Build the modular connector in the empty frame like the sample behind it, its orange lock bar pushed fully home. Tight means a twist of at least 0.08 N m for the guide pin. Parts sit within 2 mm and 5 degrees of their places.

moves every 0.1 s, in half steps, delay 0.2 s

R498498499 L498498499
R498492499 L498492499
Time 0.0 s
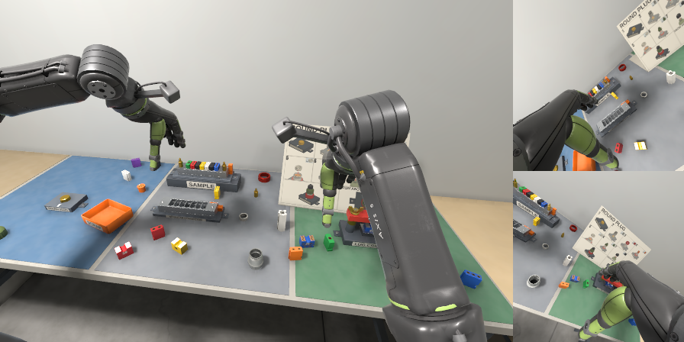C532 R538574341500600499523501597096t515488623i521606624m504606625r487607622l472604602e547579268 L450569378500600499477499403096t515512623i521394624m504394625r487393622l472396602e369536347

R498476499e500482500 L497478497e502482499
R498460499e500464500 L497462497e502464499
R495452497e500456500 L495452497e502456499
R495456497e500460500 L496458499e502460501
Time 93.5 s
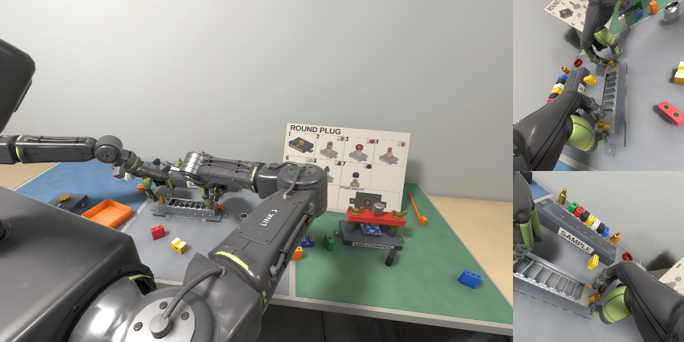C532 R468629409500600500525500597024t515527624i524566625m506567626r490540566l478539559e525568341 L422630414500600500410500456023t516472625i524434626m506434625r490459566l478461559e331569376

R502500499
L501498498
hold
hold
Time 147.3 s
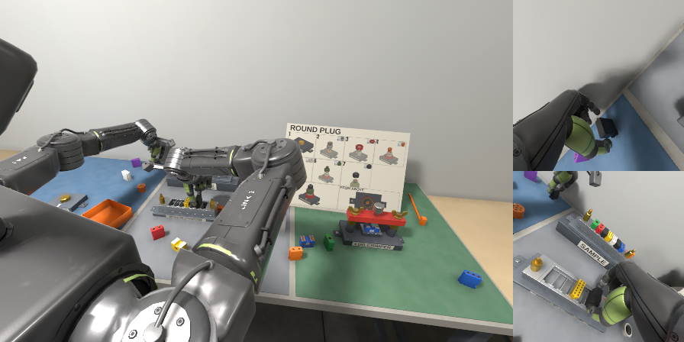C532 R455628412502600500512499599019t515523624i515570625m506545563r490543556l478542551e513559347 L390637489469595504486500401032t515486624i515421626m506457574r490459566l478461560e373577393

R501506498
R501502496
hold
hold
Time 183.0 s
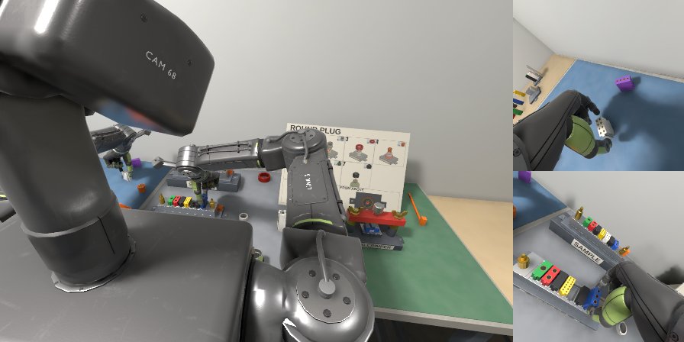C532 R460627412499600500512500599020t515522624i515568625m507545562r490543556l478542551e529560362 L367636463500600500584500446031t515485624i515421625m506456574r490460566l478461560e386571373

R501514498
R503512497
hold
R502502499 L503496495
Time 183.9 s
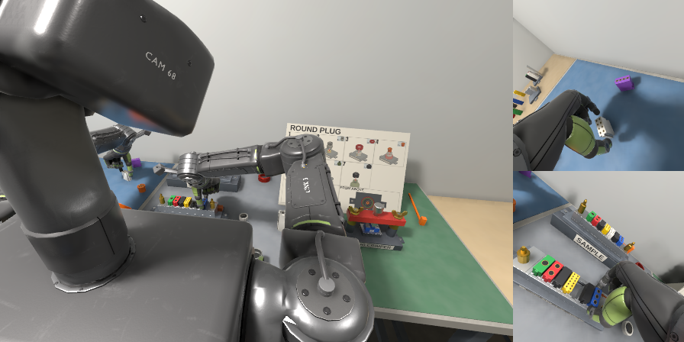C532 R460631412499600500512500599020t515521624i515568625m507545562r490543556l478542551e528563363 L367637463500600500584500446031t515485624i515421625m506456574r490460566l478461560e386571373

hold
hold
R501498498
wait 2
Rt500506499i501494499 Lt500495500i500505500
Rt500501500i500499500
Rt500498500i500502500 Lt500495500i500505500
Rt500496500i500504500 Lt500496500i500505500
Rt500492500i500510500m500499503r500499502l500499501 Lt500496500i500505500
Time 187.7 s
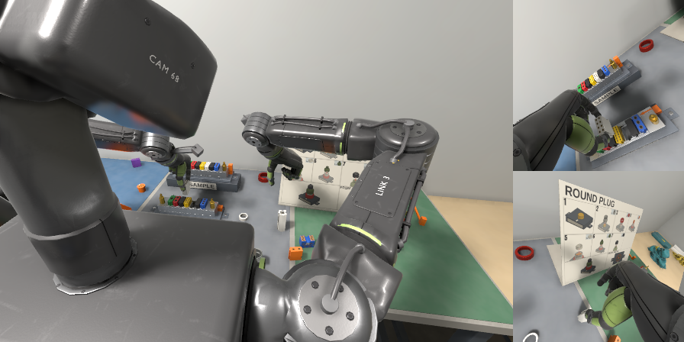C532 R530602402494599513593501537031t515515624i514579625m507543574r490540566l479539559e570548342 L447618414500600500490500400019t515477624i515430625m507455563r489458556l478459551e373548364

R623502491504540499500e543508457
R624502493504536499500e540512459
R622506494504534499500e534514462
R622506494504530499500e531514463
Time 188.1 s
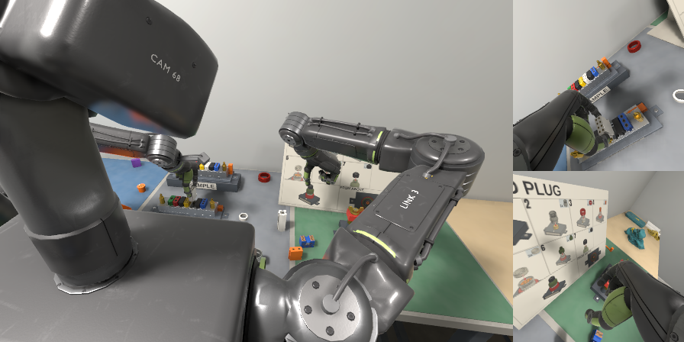C532 R562603401499598517600501503031t515515624i514579625m507543574r490540566l479539559e580550332 L450620412500600500488500401019t515477624i515430625m507455563r489458556l478459551e375549366

R620508496504526499500e527518466
R621512498504522499500e522514470
R623514498502518499500
R619516499501514498500
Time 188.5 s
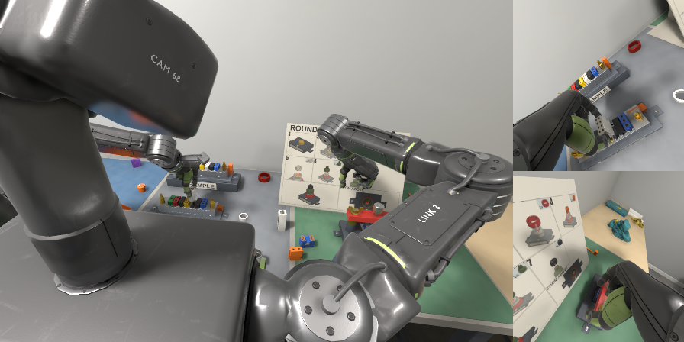C532 R589606400502598519599501484031t515515624i514579625m507543574r490540566l479539559e587553324 L450620412500600500488500401019t515477624i515430625m507455563r489458556l478459551e375549366

R620520501501512498500
R618526501502510499500
R616530502502508499500e499516504
R612536503501506498500e493516517
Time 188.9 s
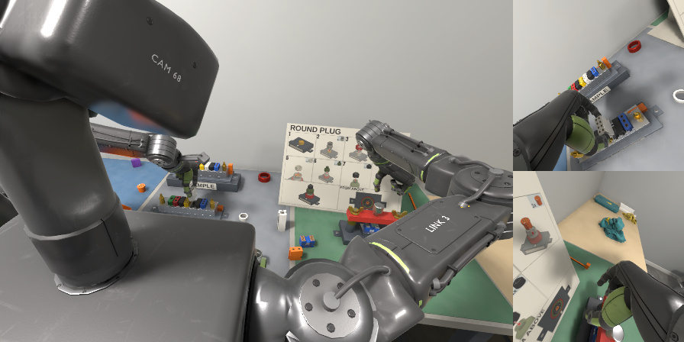C532 R613611400504598519597501476031t515515624i514579625m507543574r490540566l479539559e590558321 L450620412500600500488500401019t515477624i515430625m507455563r489458556l478459551e375549366

R606542505
R594546505
R578548503502500499500
R557544501
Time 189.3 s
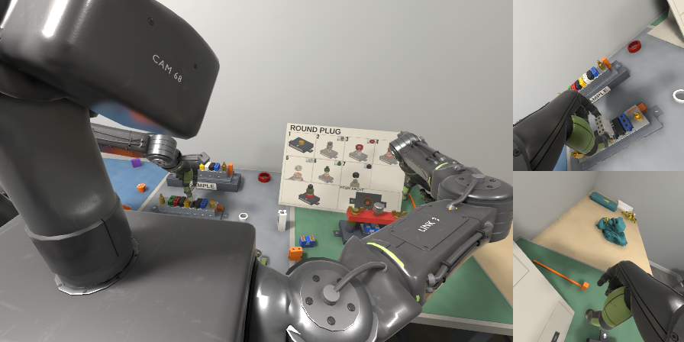C532 R640621401505598519596500473031t515515624i514579625m507543574r490540566l479539559e588563325 L450620412500600500488500401019t515477624i515430625m507455563r489458556l478459551e375549366

R536538501
R519524500
hold
hold
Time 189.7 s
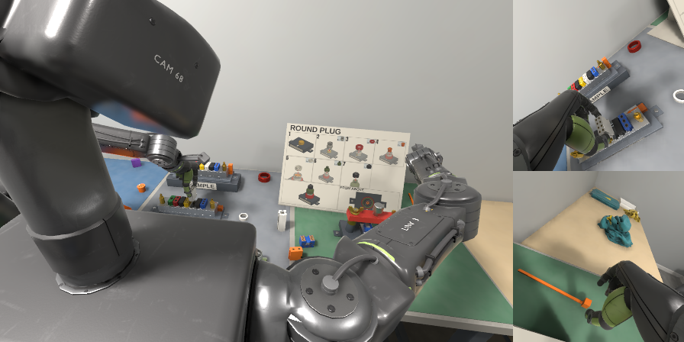C532 R648629401505598520596500473031t515515624i514579625m507543574r490540566l479539559e584570331 L450620412500600500488500401019t515477624i515430625m507455563r489458556l478459551e375549366

hold
hold
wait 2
R493498498 L496500499
R491496499 L494500500
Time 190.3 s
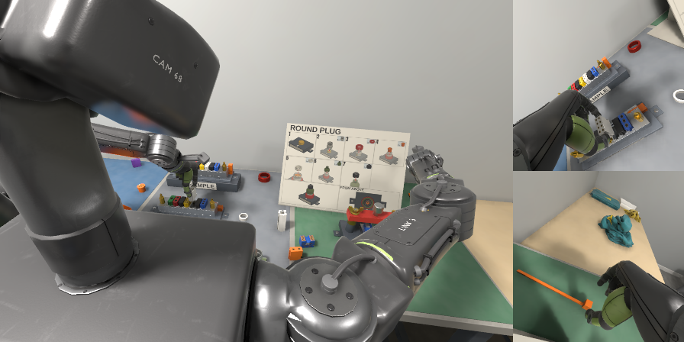C532 R648629401505598520596500473031t515515624i514579625m507543574r490540566l479539559e584570331 L450620412500600500488500401019t515477624i515430625m507455563r489458556l478459551e375549366

L494500500
L496498499
hold
hold
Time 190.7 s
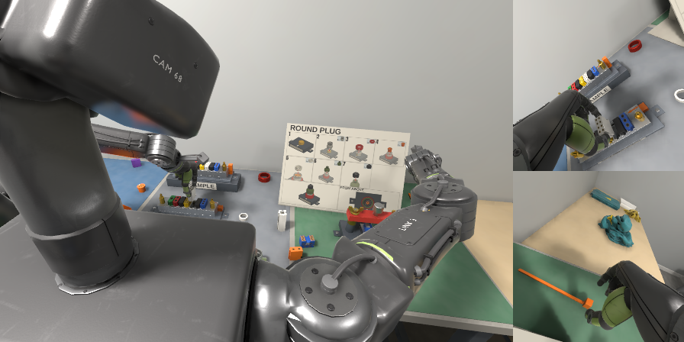C532 R647629402505598520596500473031t515515624i514579625m507543574r490540566l479539559e584569331 L449620413500600500488500401019t515477624i515430625m507455563r489458556l478459551e375550365

Rt500499500i501501500 Lt502489498r500499499
Rt500494501i502507501m499501510
Rt500485501i504515501m498513532
Rt500479500i507522499m499534546
Rt500479498i506516499m500554538
Ri505509499m502549520
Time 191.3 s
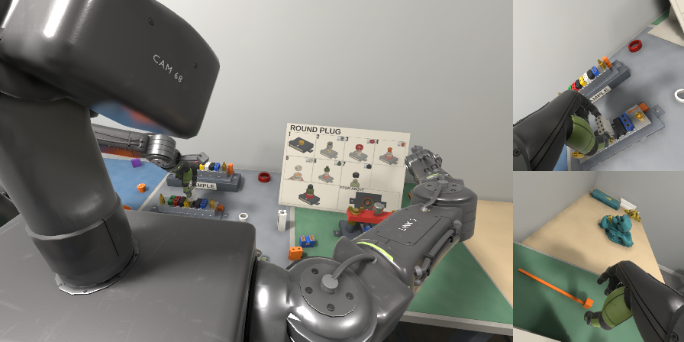C532 R647629402505598520596500473058t515501625i519594626m505554606r490540566l479539559e584569331 L449620413500600500488500401019t516477624i515430625m507455563r490457556l478459551e375550365

Ri503505499m501531504
Rm501514500
hold
R497498497t500510501i500488501m500489500 L499498496
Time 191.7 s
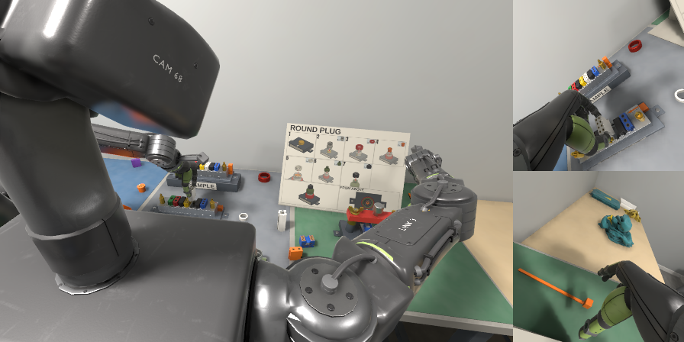C532 R647629402505598520596500473096t515488623i524605625m506604626r490540566l479539559e584569331 L449620413500600500488500401019t516477624i515430625m507455563r490457556l478459551e375550365

R497500497t500511501i500488501m500489500 L501498496502500501500
R497500497500502500500t500515501i500488500m500489500 L501502496503500503500
R496500499t500512500i500490500m500489500 L501510496
R496502499t500512500i500489500m500488500 L499518496
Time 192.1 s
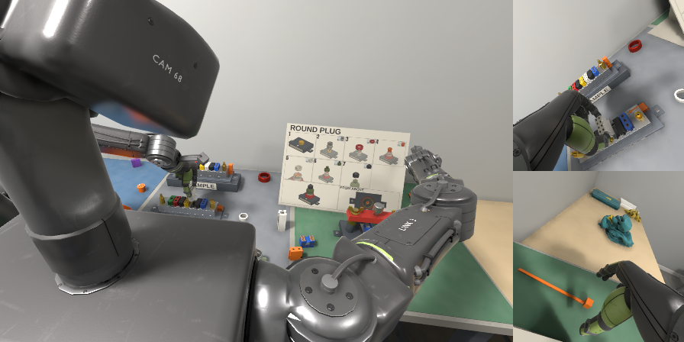C532 R647629401505598520596500473079t515500624i524593626m506595626r490540566l479539559e584570331 L449621412499600501488501401019t516477624i515430625m507455563r490457556l478459551e375550366

R495502497t500513500i500489500m500488500 L498522499
R495500497t500512500i500489500m500488500 L498520499
R497500497t500510500i500488500m500488500 L498516499e510504505
R497502497t500509500i500488500m500488500 L498512499
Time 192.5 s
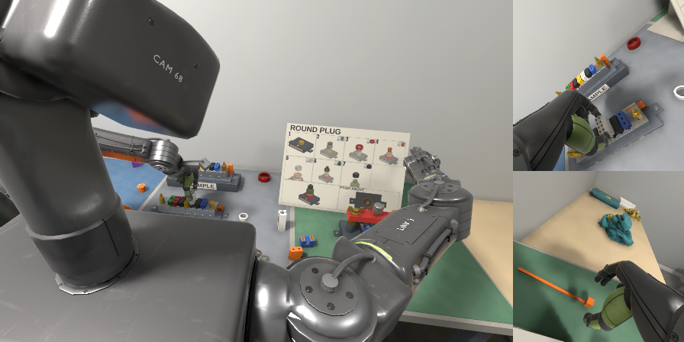C532 R647630402505598520596500472050t515515625i524579626m506580626r490540566l479539559e583570331 L449625412498600501488501401019t516477624i515430625m507455563r490457556l478459551e376552367

R498502499t500508500i500494500m500494500 L498510499
R496502499t500503500i500496500m500496500 L497512497t500490498
R495502497t500503500 L498516499
Rt500502499i500497499m500496499 L499518498
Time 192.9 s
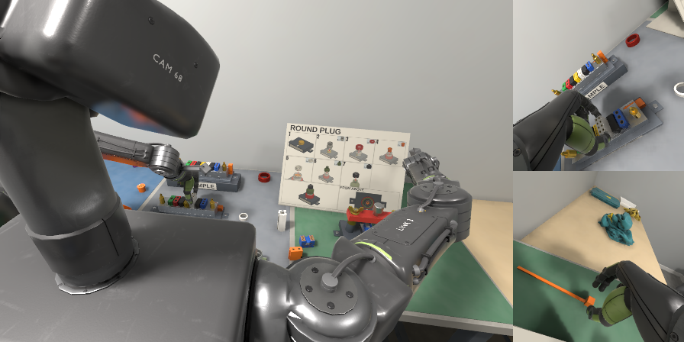C532 R647631402505598520596500472031t515524625i524569626m506570626r490540566l479539559e583571332 L449628412498600501488501401019t516477624i515430625m507455563r490457556l478459551e377553367

R497500497t500502500i500499500m500499500 L499514498
R497502497 L498508499
R497502497i500501500m500501500 L497504497
R497502497 L497502497
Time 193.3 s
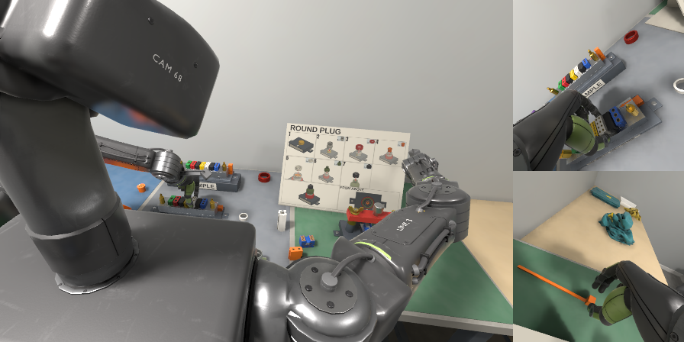C532 R647633402505598520596500472026t515526624i524567626m506567626r490540566l479539559e583572332 L450632412498600501488501401019t515477624i515430625m507455563r490457556l478459551e377555368

R497502497
R497506497
R497514497
R497520497
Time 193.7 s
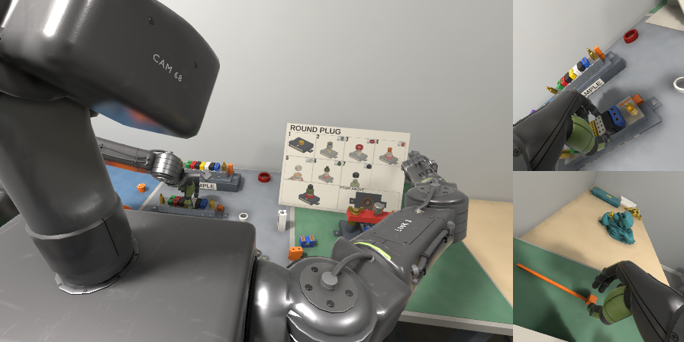C532 R647634402506598520596500472027t515526625i524567625m506568625r490540566l479539559e583573332 L449632412498600501488501401019t515477624i515430625m507455563r490457556l478459551e377556368

R495518497
R495510497
R497502497
hold
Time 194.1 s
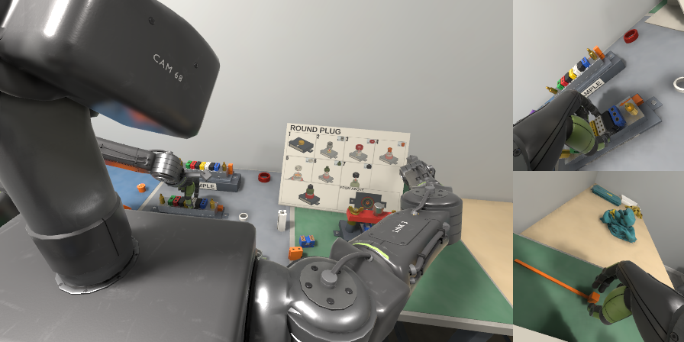C532 R646638402505598520596500472027t515526625i524567625m506568625r490540566l479539559e582575333 L450632412498600501488501401019t515477624i515430625m507455563r490457556l478459551e377556368

hold
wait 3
R498494494
hold
hold
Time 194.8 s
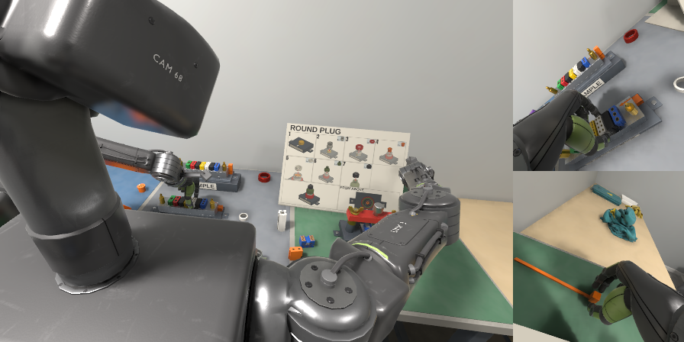C532 R647639402506598520596500472027t515526625i524567625m506568625r490540566l479539559e582575333 L449632412498600501488501401019t515477624i515430625m507455563r490457556l478459551e377556368

hold
Rt500506500i500496500m500495500 Lt500494499i501506499
Lt500499500i500501500
Ri500496500m500495500 Lt500502500i500498500
Rt500505500i500495500m500495500 Lt500504500i500496500
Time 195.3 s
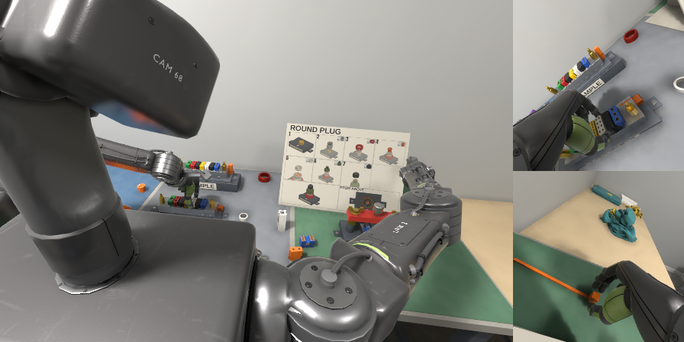C532 R647638402506598520596500472022t515529625i524566625m506565625r490540566l479539559e582575333 L449632412498600501488501401019t515477624i515430625m507455563r490457556l478459551e377556368

Rt500505500m500495500 Lt500509500i500491500m500501502r500501502l500500502
Rt500505500i500495500m500495500 Lt500517500i500481500m500501506r500502504
Rt500500499i500495500m500499500 Li500485500m500502507r501503505l501502505
Rt500504499i499499500m500498499 Li500492500m500501507r500501506l500501503
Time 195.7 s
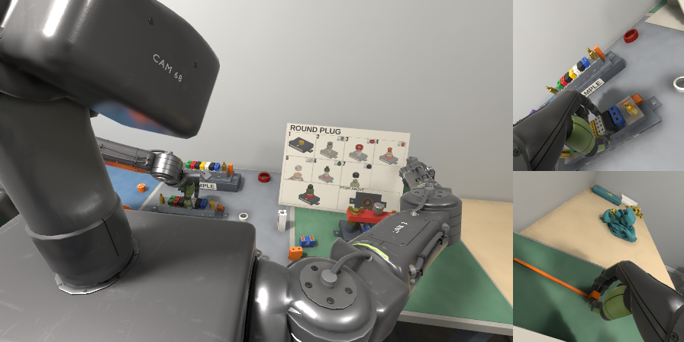C532 R647638402506598520596500472012t515534625i524560625m506560626r490540566l479539559e582575333 L449632412498600501488501401033t515486624i515419626m507456565r490458558l478459553e377556368

Rt500506498i499499499m500498498r500500498l500501498 Lm500500505l501503504
Rt501508498m500497498r500500497 Lm500499504r500500504l501501503
R496496493498502501500t501506498m500497499l500500498
R493496483496502501500r500500497l500500498 L498496499r500500502l500500502
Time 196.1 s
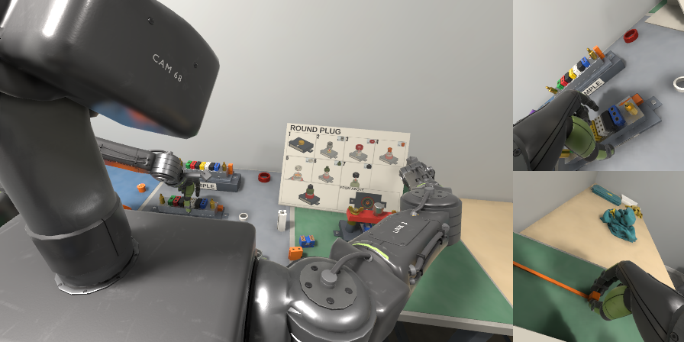C532 R647638402506598520596500472011t515534624i524560625m507560625r490540564l479539558e582575333 L449632412498600501488501401047t515496624i515411626m507457573r490459564l479461557e377556368

R490494474490500503500 L498494499
R489494464483498505500 Ll500500501
R488494462478500505500
R487494466478500505500 L498496499
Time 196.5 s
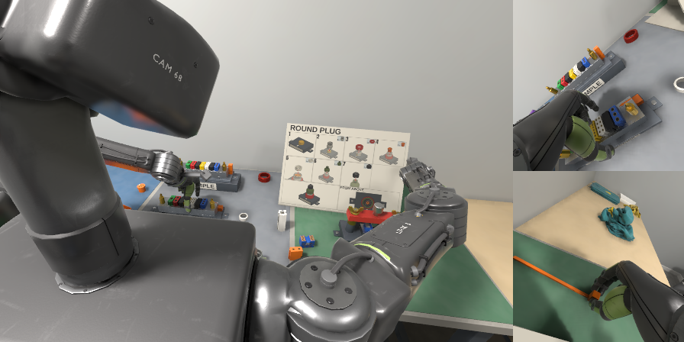C532 R645638396503599512596500472011t516534624i524560625m507560626r491540562l478539556e584574330 L449632412498600501488501401047t515496624i515411626m507456574r490460566l478461559e377555368

R489486476483500505500 L495484497
R492468488490500503500e495480512 L488464493
R496448495 L466450479
R497428497t499504499i500497499r499501499l500501499 L436446461
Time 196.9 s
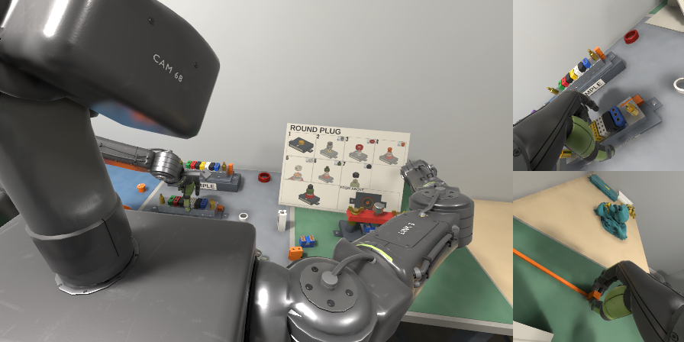C532 R644636391500600500596500472011t516535624i524560625m507560626r491540562l478539556e584571331 L449628412498600501488501401047t515496624i515411626m507456574r490459566l479461559e375553367

R496416495 L411446448499500498500e412480433
R497410497 L398444448e403486415
R498410499 L402448453e410498411
R498412499 L415454463498500499500e429508417
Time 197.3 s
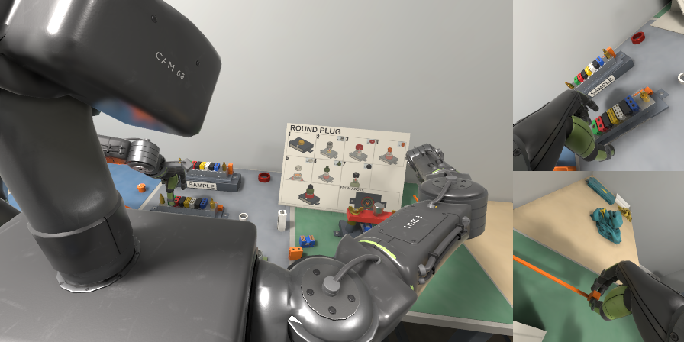C532 R644619391500600500596500472011t515534624i524560625m507560626r490541561l478540555e585563328 L431616402499600501488501401047t515496624i515411626m507456574r490459566l479461559e357549352

R496412499 L431464473
R494412500 L448476480
R485412500 L466484485
R480412502 L483492493
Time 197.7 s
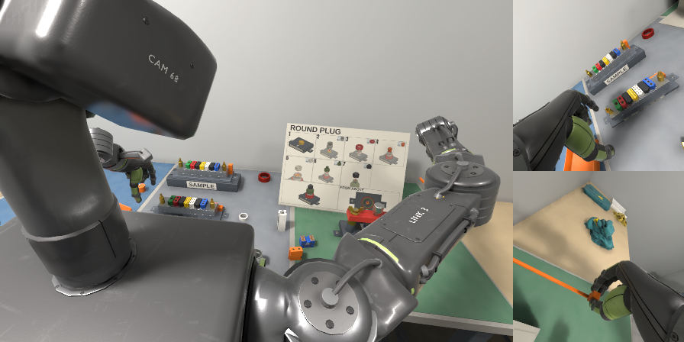C532 R643600391500600500596500472011t515534624i524560625m507560626r490541561l478540555e584555329 L416609396500600500488500401047t515496624i515411626m507456574r490459566l479461559e344552336

R473416502500498500500
R465418502
R457422503500496500500e485456500
R451426503
